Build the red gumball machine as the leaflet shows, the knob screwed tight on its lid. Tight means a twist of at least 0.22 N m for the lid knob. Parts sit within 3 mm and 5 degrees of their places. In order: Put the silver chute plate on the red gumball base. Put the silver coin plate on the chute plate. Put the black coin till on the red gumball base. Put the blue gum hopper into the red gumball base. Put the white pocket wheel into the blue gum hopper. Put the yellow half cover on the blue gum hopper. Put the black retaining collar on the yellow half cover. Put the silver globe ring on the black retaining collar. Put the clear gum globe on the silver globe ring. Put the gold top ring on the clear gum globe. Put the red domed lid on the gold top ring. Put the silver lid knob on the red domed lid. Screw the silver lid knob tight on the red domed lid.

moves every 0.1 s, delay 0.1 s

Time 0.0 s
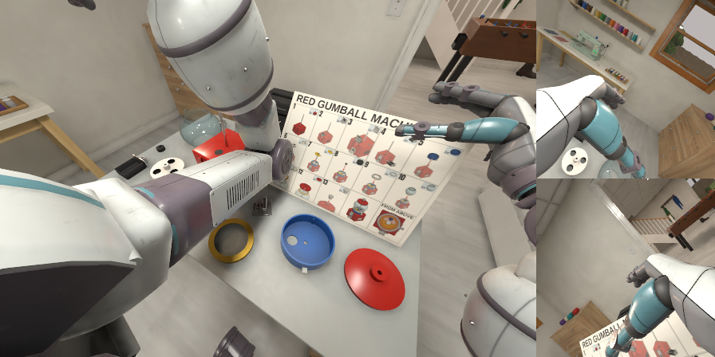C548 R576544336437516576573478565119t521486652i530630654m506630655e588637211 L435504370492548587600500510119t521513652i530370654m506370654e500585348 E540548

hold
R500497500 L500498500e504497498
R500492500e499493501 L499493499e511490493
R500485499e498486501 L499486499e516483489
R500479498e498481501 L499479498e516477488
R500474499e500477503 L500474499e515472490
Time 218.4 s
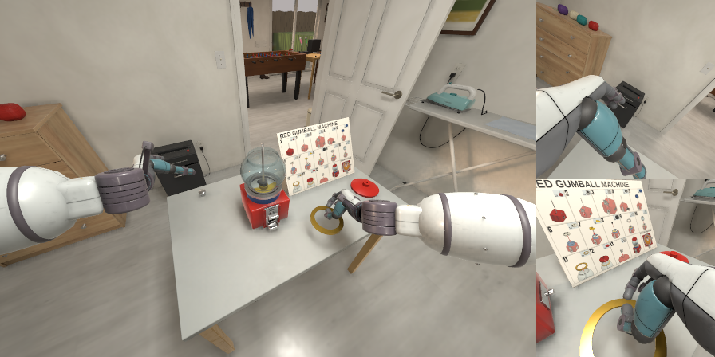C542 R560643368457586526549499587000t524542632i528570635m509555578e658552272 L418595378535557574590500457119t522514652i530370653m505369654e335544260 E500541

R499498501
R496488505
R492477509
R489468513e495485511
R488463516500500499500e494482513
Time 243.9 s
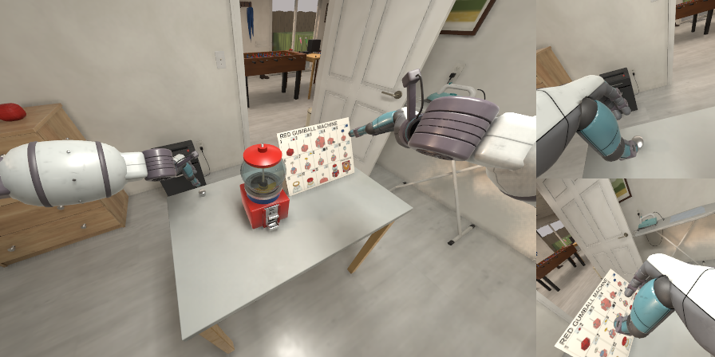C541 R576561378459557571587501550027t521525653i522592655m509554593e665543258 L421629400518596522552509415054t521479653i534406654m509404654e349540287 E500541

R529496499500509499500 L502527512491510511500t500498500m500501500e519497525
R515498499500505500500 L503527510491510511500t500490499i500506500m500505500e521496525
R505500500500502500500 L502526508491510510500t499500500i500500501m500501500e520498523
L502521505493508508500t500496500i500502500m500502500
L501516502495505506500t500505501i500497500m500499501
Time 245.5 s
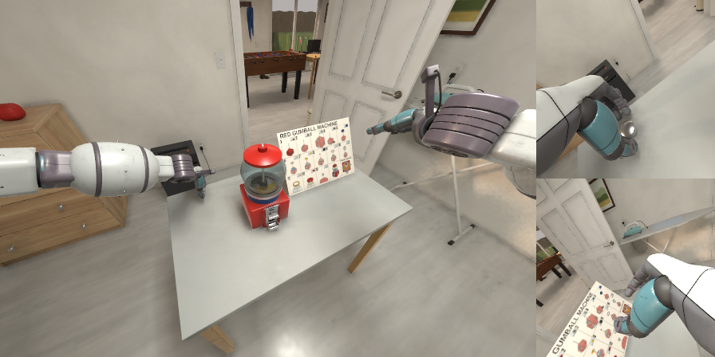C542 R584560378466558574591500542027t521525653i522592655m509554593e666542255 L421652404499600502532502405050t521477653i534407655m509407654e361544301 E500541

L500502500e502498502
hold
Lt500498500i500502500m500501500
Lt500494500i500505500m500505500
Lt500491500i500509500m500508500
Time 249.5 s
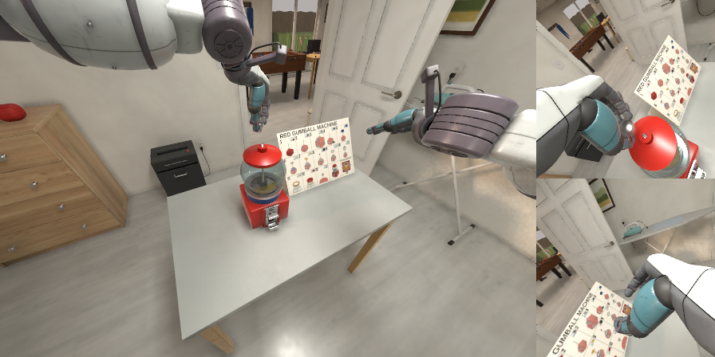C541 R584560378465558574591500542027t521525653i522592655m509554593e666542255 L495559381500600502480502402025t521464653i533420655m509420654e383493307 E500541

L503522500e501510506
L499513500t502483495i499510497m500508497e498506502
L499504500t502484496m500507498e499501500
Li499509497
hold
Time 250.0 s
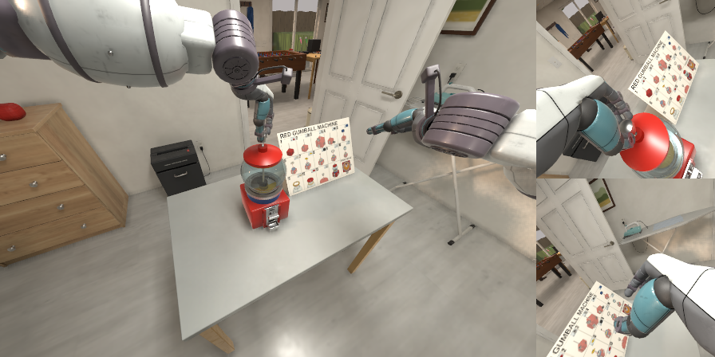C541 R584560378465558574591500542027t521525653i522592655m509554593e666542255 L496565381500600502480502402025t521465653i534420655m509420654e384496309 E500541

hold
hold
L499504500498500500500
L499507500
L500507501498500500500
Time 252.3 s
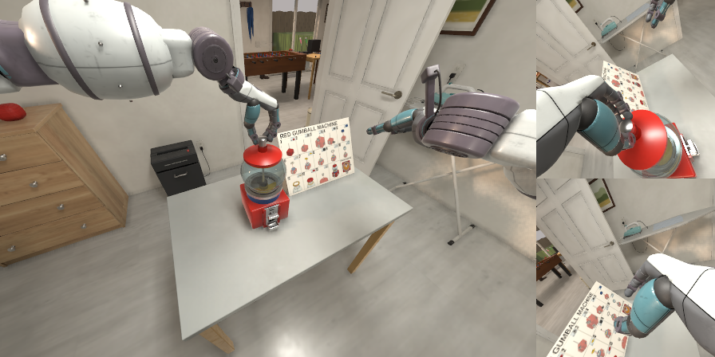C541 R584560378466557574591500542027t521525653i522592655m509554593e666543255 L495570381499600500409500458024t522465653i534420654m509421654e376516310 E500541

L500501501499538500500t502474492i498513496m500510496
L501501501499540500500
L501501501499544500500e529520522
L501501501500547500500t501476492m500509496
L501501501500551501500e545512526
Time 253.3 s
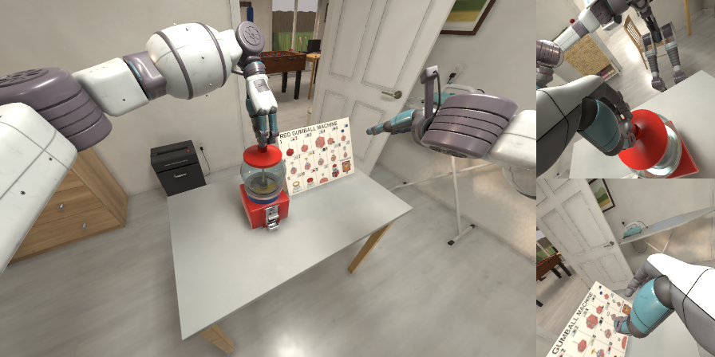C542 R584560378466558574591500542027t521525653i522592655m509554593e666542255 L495569381501600500466500594024t522465653i534420654m509420653e413529331 E500541

L502501500501537502500t501483496i499509498m500507498e534470505
Re500500499 L502501500501538501500t501496499i500502499m500502499e533446498
L501501500501538501500t500501500i499500500m500499500e534438494
L500501500500533502500i500499500e529451492
L499501500500518502500t499501500m500499500
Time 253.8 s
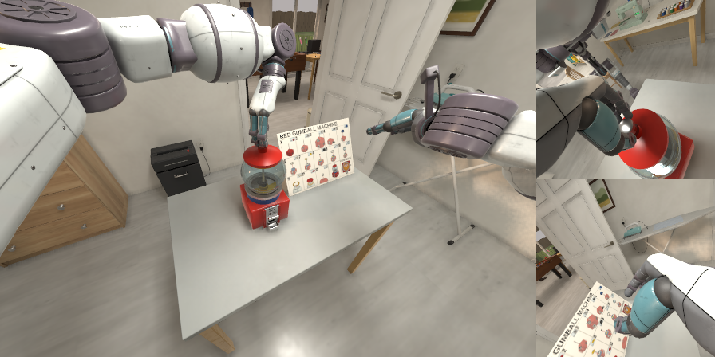C541 R584560378465558574591500542027t521525653i522592655m509554593e666543256 L495570381500600500531500595028t523467653i534418655m509419654e429507331 E500541

L500499501501506501500t499500500i500499500m500499500e505490497
R498500501 Lt499503500i500497500m500496500
L499500501500500500500t499505500i499495500m500494501
Lt500504500m500494501
L501500500t500502500m500497501
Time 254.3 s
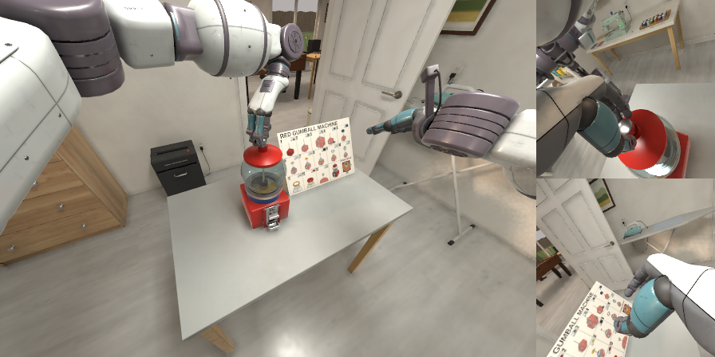C541 R584560378466558574591500542027t521525653i522592655m509554593e666543255 L495570381500600500536500593038t521471653i534413655m509413654e431504330 E500541

hold
hold
L499500500500484500500e493500499
L499500500500462500500e481500497
L499500501500449499500
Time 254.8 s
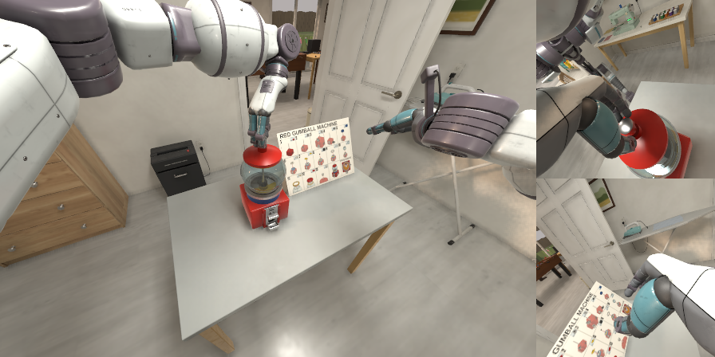C541 R584560378465558574591500542027t521525653i522592655m509554593e666543255 L495570381499600501501499600039t522472653i533412655m509412655e428504330 E500541

L498500500500446499500e458499491
L498499500500446499500e449502487
L499499499500445498500e439516486
L499500499500445498500
L499498500500445498500t500499500i500501500m500501500e444493473
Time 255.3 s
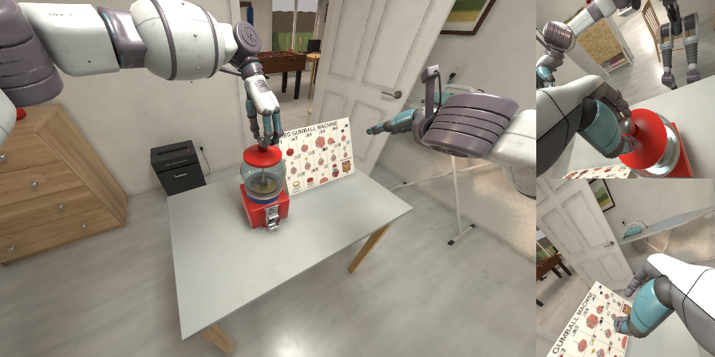C542 R584560378465558574591500542027t521525653i522592655m509554593e666543255 L495570381498600501422498563039t522472653i533412655m509412655e402507323 E500541

L500498499500446497500t500495500i500505500m500505500e452480469
L500499499501448497500m500506500e461471467
L500499498501463498500t500495500i500506500m500506500
L500499499500485498500t500496500i500506500m500506500e487496490
L500501501500510499500t500500499i500501500m500501500
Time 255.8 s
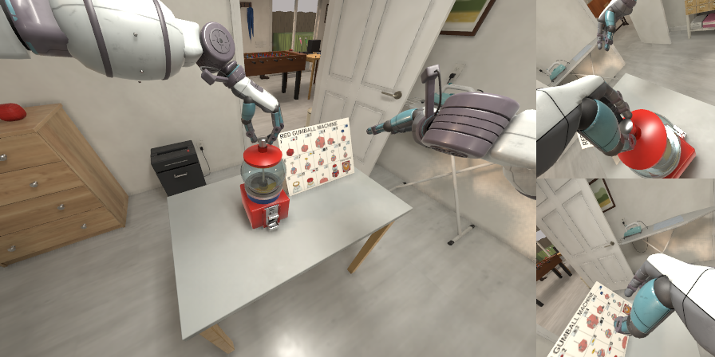C541 R584560378465557574591500542027t521525653i522592655m509554593e666543256 L495569381499600500400499495029t521467653i533419655m509418655e386497311 E500541

L500502502500531499500t501488497i500505498m500506497
L500502501500543500500t502477493i499510496m499511495
L501501501500550500500t502470490i498515495m499514494e539528530
L502501500500554501500e550518529
L502501500500555501500t502472491i498516495m499515494e555511526
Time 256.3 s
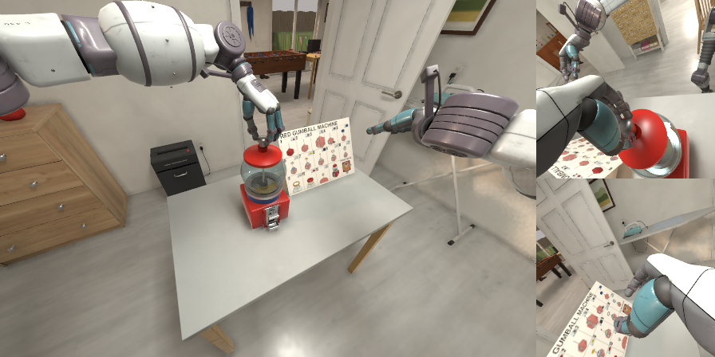C542 R584560378466558574591500542027t521525653i522592655m509554593e666543255 L495570381501600501432500573024t522464652i534419654m509420654e400512323 E500541

L501501500500555502500e558505523
L501501500500555502500e556498517
L501501500500554502500t501481495i498510498m500509497e550495512
L501501499500551502500t500496499i499502499m500502499e543485506
L501501499500547502500t500501500i500499500m500499500e538469498
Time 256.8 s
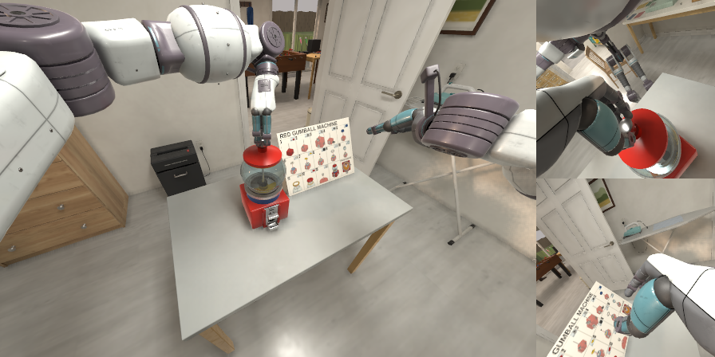C542 R584560378466558574591500542027t521525653i522592655m509554593e666543255 L495570381502600500513499599025t523465653i534419654m508420654e425511331 E500541

L500501500500531502500e527471496
L500500500t500501500i500499500m500499500
Li500499500m500499500
Lt500503500i500496500m500496500
Lt500504500i500496500m500496500
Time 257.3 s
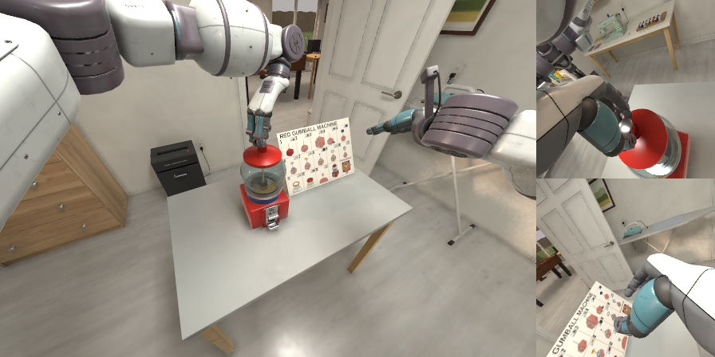C542 R584560378465558574591500542027t521525653i522592655m509554593e666543255 L496570381500600500539500592030t523467653i534416654m508418654e432503330 E500541

Li500498500m500496500
Lt500501500m500497500
L501500500t499501500i499500500m501498500
L501500500i500499500
hold
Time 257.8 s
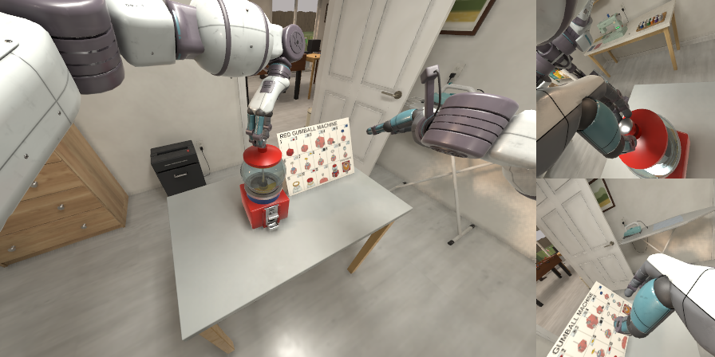C542 R584560378465558574591500542027t521525653i522592655m509554593e666543255 L496570381500600500539500592037t522471653i534413654m509413654e432503330 E500541

hold
hold
L500500500500478500500
L500500500500456500500e476503496
L497500501500446499500e465498493
L497499501500445499500
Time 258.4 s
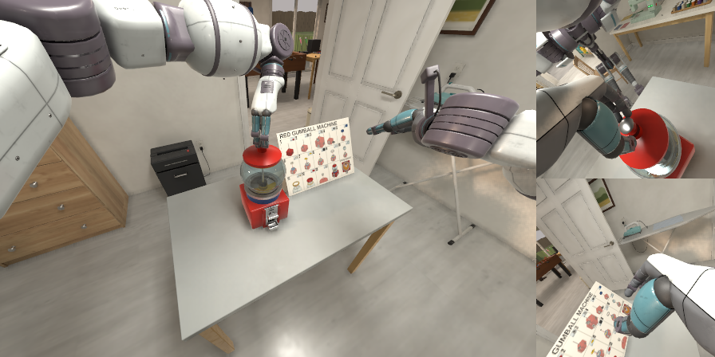C542 R584560378465558574591500542027t521525653i522592655m509554593e666543255 L496570381499600501489499599038t522471653i534413654m509413654e424503328 E500541

L498499500500445498500e444509488
L500499499500445498500e439516486
L499499500500445498500
L499499500500446497500t500499500i500501500m500501500e445490472
L499498499500447497500t500496500i500504500m500505500
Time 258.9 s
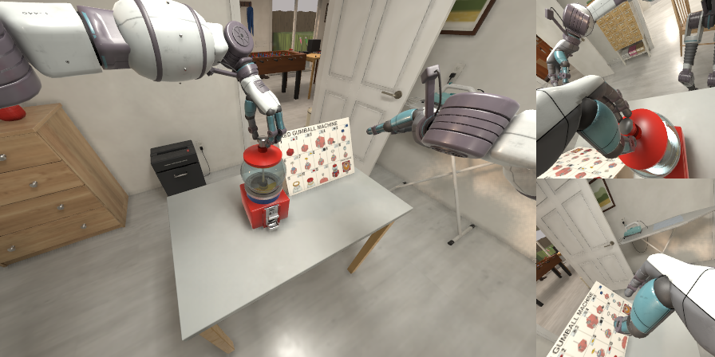C542 R584560378465558574591500542027t521525653i522592655m509554593e666543255 L496570381498600500410498543038t522471653i534413654m509413654e396504319 E500541

L499498498500450498500e464471468
L500499499501469498500i500504500m500505500
L501499500501492498500t500497500i500504500m500505500e491499494
L500501501500516499500t500501500i500504500
L500502502500534500500i500501500m500499500
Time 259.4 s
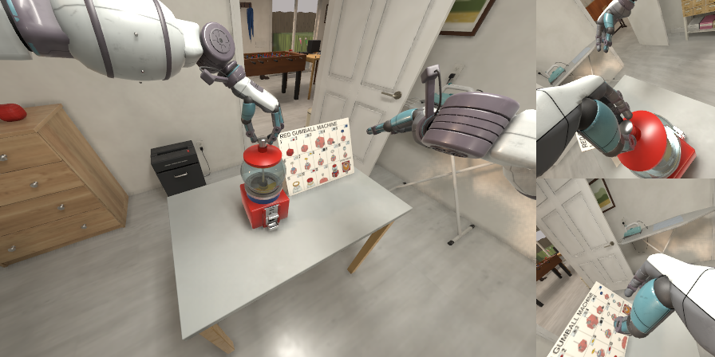C541 R584560378465557574591500542027t521525653i522592655m509554593e666543256 L495569381499600500400499508029t522468653i534419654m509420655e388500313 E500541

L501502502500544500500t500490498i499503499m500504498
L501501500500550500500t501478494i498509497m499509496e541527530
L501500499500554501500t503469490i498514495m499514494e552517529
L501500499500555501500t503472491i498515496e556511526
L501500500499555502500t503472491i498516496m500513495e558502520
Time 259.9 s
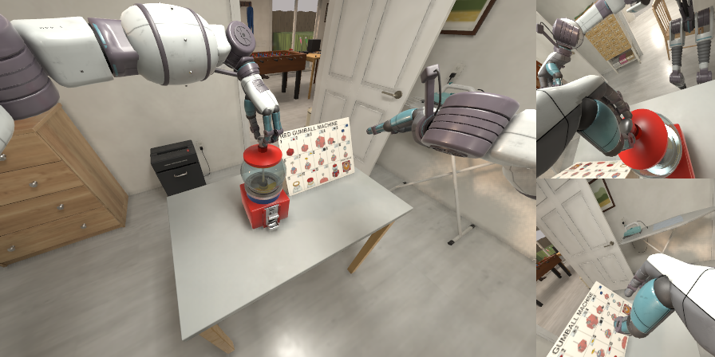C542 R584560378466558574591500542027t521525653i522592655m509554593e666543255 L495570381501600501446500584024t522465652i534419654m508422653e408513327 E500541

L501500500500555502500e556494515
L501500499500553502500t501484496i499509498m500507498e547494510
L501500499501551502500t500499500i500501500m500501500e539482503
L501500500501544502500t500501500i500499500m499500500e534467496
L500500500500526502500m500499499e523473495
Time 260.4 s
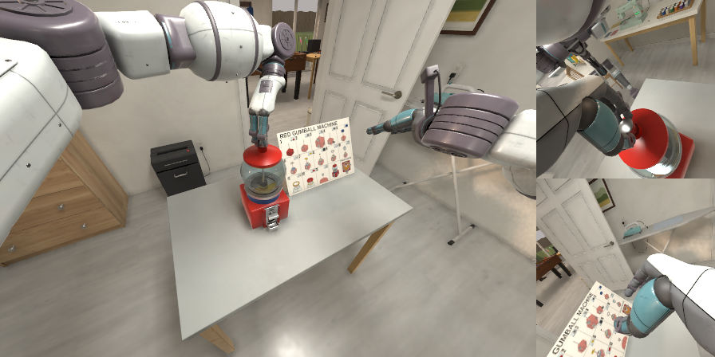C542 R584560378466558574591500542027t521525653i522592655m509554593e666543255 L496570381501600500535499594027t522466653i534418655m509420654e430505330 E500541

L500500500500510502500t500501499i500499499m500499499
hold
Lt500503499i500497499m500496500
Li500497500m500496500
Lt500502500
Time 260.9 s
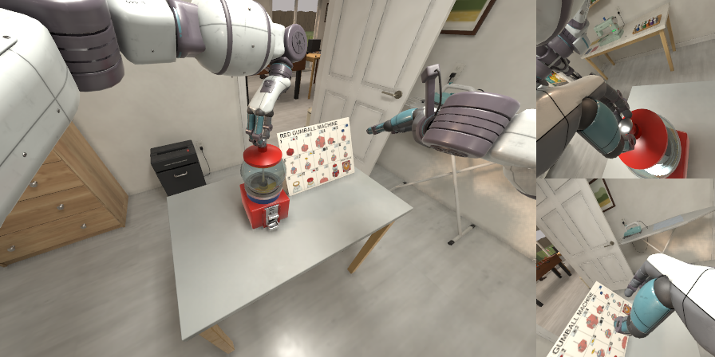C542 R584560378465558574591500542027t521525653i522592655m509554593e666543255 L496570381500600500543500590034t522470652i534414654m509416653e433502330 E500541

L501500500500485500500m500497501
L500500501500463500500t500501501e484504499
L498501501500449499500m500498501e471501496
L497499501500445499500e460497491
L498499500500444498500i500499500
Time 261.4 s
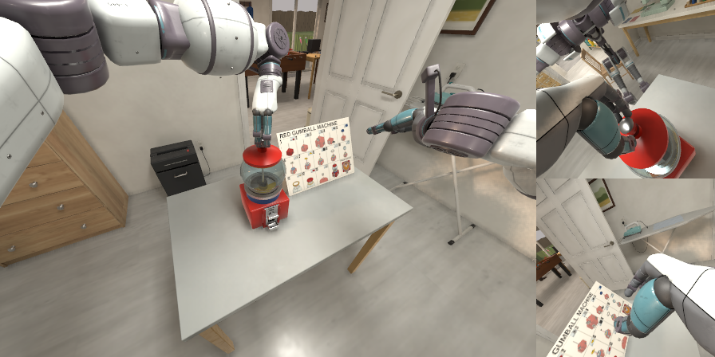C542 R584560378465558574591500542027t521525653i522592655m509554593e666543255 L496570381499600501479499598037t522471653i534414654m509414654e422503328 E500541

L499499499500444498500m500499500
L499499499500444498500
L499498500500444498500t500501500i500499500
L499498500500444498500t500497500i500503500m500504500e451478468
L499499499500444498500t500496500i500506500e462465464
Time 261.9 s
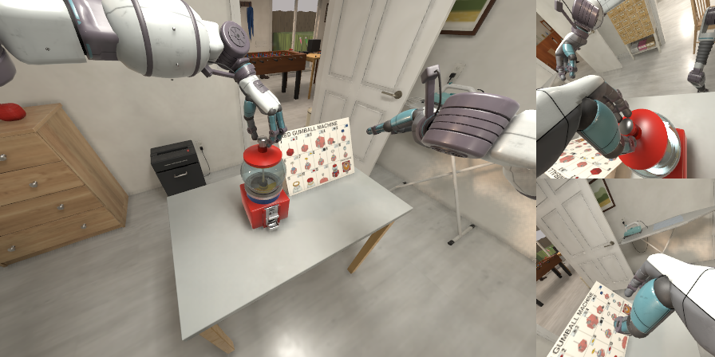C542 R584560378465558574591500542027t521525653i522592655m509554593e666543255 L496570381498600500405498532038t522471653i534413654m509413654e396497316 E500541

L500498499501459497500i500509500m500505500
L500499499501484497500t500497500i500504500m500505500
L500500500500508498500t500502500i500504500m500505500e493520506
L500502502500525500500t501494499i499501499m500502499
L499502503500534500500t502481495i499507498m500506497
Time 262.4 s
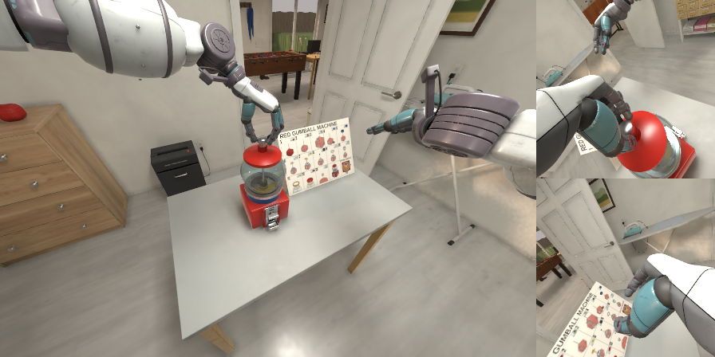C541 R584560378465558574591500542027t521525653i522592655m509554593e666543255 L496570381500600500401500514028t522469653i534420654m509420654e390497313 E500541

L500501501500541500500t503471491i498512496m500511495e528527526
L501500500500547500500t502471491i498515496m500512495e537530529
L502500500500551501500i498517495m499513495
L501500500500552501500m499513495e550516524
L501500500500551502500t501472491
